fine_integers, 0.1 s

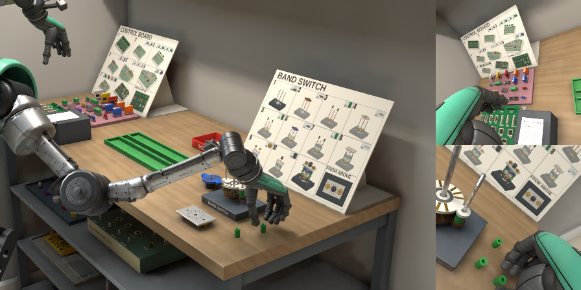R 166 -800 875, 0 0 -100, 83 -56 0, 20, tips 15 29 124, 21 65 125, 4 64 126, -13 65 122, -28 67 109. L 506 -67 1127, 0 0 -100, -100 0 0, 96, tips 15 12 123, 21 -106 124, 4 -106 125, -13 -107 122, -28 -104 102. Base. Camera -1091 -1107 1525, 89 30 -34, 32 -95 1
16629,-80013,87460,-27710,-14779,72,2007,1467,2921,12425,2114,6458,12545,398,6399,12572,-1254,6482,12160,-2786,6696,10892,50645,-6683,112716,22221,-22206,-10,9600,1506,1198,12309,2110,-10565,12424,396,-10619,12530,-1255,-10691,12154,-2816,-10439,10221,0,0,0

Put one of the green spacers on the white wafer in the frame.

16642,-80030,86117,-27717,-14783,79,1049,1467,3421,12425,2115,6003,12542,398,5799,12572,-1253,6029,12158,-2783,6246,10891,50643,-6659,112726,22218,-22208,-5,9600,1503,1197,12309,2112,-10565,12424,395,-10619,12530,-1256,-10691,12154,-2817,-10439,10221,-8,0,-1
